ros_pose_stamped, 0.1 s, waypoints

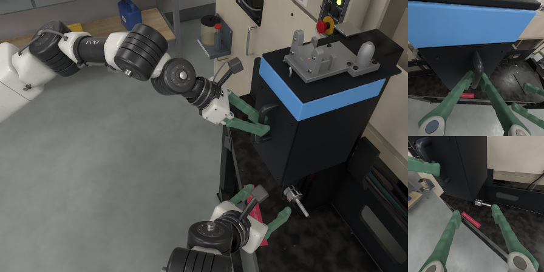R 720 -224 1348, 73 42 -53, 50 -87 -1, 80. L 785 -66 1419, 75 -28 -60, -35 -94 0, 15. Camera 434 -558 2048, 25 61 -75, 92 -38 0
right_pose: {position: {x: 0.7201, y: -0.2239, z: 1.3479}, orientation: {x: -0.847, y: -0.224, z: -0.466, w: 0.126}}
right_gripper: {position: 0.0800}
left_pose: {position: {x: 0.7853, y: -0.0659, z: 1.4189}, orientation: {x: 0.881, y: -0.158, z: 0.438, w: 0.077}}
left_gripper: {position: 0.0147}

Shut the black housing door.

right_pose: {position: {x: 0.7205, y: -0.2240, z: 1.3477}, orientation: {x: -0.846, y: -0.219, z: -0.470, w: 0.126}}
left_pose: {position: {x: 0.7862, y: -0.0670, z: 1.4179}, orientation: {x: 0.881, y: -0.158, z: 0.438, w: 0.079}}
left_gripper: {position: 0.0418}
